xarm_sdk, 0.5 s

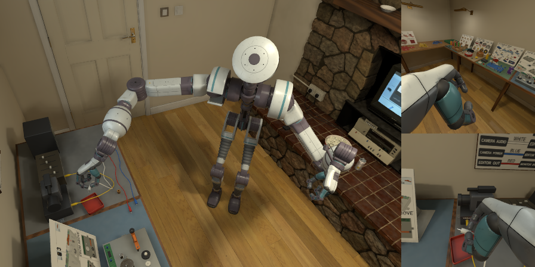R 811 -683 924, 40 23 -89, 41 -91 -5, 0, tips 25 42 133, 27 68 136, 9 55 81. L 602 408 1117, 16 -56 -82, -96 -27 0, 14, tips 24 -34 133, 26 -83 135, 8 -54 93. Base. Camera 1554 66 2218, -72 -16 -68, -29 96 7
right.set_servo_cartesian([810.7, -683.3, 923.7, -176.9, -27.0, 22.6])
right.set_gripper_position(0)
right.move_thumb(24.8, 42.0, 132.9)
right.move_index(27.3, 68.5, 135.7)
right.move_middle(8.7, 55.3, 81.2)
left.set_servo_cartesian([601.8, 407.7, 1117.5, -180.0, -35.2, -74.4])
left.set_gripper_position(101)
left.move_thumb(24.3, -33.9, 133.0)
left.move_index(25.9, -82.8, 134.9)
left.move_middle(8.0, -54.0, 93.1)
base.move(0.0, 0.0, 0.0)

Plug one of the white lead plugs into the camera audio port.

right.set_servo_cartesian([803.1, -699.0, 933.1, -169.6, -26.0, -1.8])
right.set_gripper_position(4)
right.move_thumb(25.0, 48.5, 130.4)
right.move_index(28.3, 63.4, 132.7)
right.move_middle(8.7, 55.3, 79.6)
left.set_servo_cartesian([602.0, 408.0, 1116.9, -180.0, -35.2, -74.3])
left.set_gripper_position(100)
left.move_thumb(24.3, -33.7, 133.0)
left.move_middle(8.5, -54.0, 92.7)
